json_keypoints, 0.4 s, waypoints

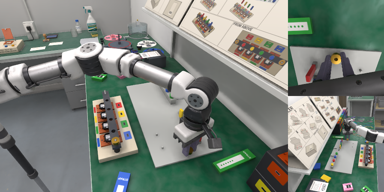R 836 -277 35, 2 1 -100, -97 -25 -2, 23. Base. Camera 601 -566 506, 23 77 -59, 95 -30 -2
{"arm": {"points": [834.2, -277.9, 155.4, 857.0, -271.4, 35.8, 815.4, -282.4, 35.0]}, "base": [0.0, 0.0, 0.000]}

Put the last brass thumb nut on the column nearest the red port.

{"arm": {"points": [773.0, -172.1, 201.2, 786.9, -160.4, 81.4, 761.4, -182.7, 81.0]}}
